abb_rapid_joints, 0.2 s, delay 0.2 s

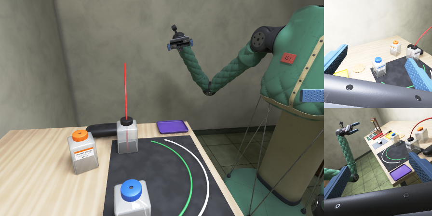R joints 1 40 31 132 -65 72 -19, 535 -377 321, 41 91 -10, 87 -42 -24, 110. L joints 26 13 27 131 61 -88 143, 689 384 345, 84 -52 -13, -53 -78 -32, 110. Torso joints 624. Camera 982 494 420, -34 -83 -43, -93 36 5
T_ROB_R: MoveAbsJ [1.4,39.8,30.9,131.9,-65.1,72.4,-18.5], vmax, fine, tool0;
T_ROB_R: g_MoveTo 110.0;
T_ROB_L: MoveAbsJ [26.2,13.3,27.1,130.6,60.7,-87.9,143.0], vmax, fine, tool0;
T_ROB_L: g_MoveTo 110.0;
Set_torso [623.6];

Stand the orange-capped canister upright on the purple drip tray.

T_ROB_R: MoveAbsJ [1.5,39.8,30.9,131.8,-65.1,72.4,-18.5], vmax, fine, tool0;
T_ROB_L: MoveAbsJ [27.1,13.9,22.4,128.1,58.7,-89.0,142.5], vmax, fine, tool0;
